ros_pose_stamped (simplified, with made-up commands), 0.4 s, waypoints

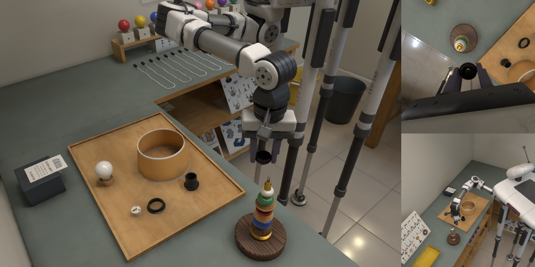R 369 491 261, 0 1 -100, 98 -21 0, 38. Base. Camera 580 1016 762, -10 -78 -61, -99 14 -3
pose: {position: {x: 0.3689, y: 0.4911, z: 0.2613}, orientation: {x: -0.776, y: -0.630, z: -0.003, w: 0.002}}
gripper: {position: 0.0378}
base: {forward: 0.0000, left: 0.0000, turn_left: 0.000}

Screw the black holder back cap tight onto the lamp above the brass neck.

pose: {position: {x: 0.3624, y: 0.5163, z: 0.2713}, orientation: {x: -0.783, y: -0.622, z: -0.003, w: 0.002}}
gripper: {position: 0.0280}
base: {forward: -0.0005, left: 0.0003, turn_left: 0.000}
